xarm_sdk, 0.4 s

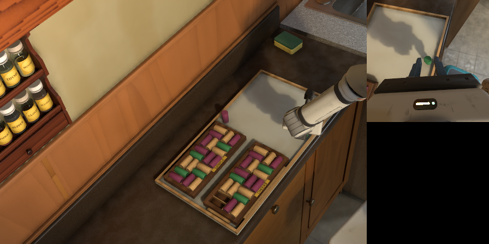R 433 -41 978, 30 -54 -79, -88 -48 -1, 33. Base. Camera -170 787 2174, 56 -36 -74, -66 -74 -14
arm.set_servo_cartesian([432.6, -40.8, 978.5, -179.4, -38.0, -61.8])
arm.set_gripper_position(253)
base.move(0.0, 0.0, 0.0)

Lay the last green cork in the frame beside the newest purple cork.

arm.set_servo_cartesian([433.4, -41.3, 958.1, -179.6, -38.2, -61.9])
base.move(0.1, 0.0, 0.0)
